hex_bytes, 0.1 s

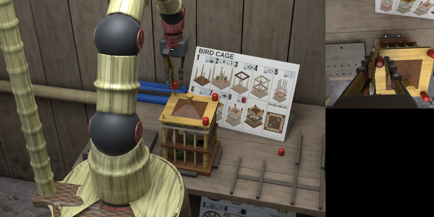R 2 987 1547, 0 100 -1, 96 -1 -28, 19. Base. Camera 1261, -3 58 81, 100 4 0

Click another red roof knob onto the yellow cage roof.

801806800800800800FFF800800800
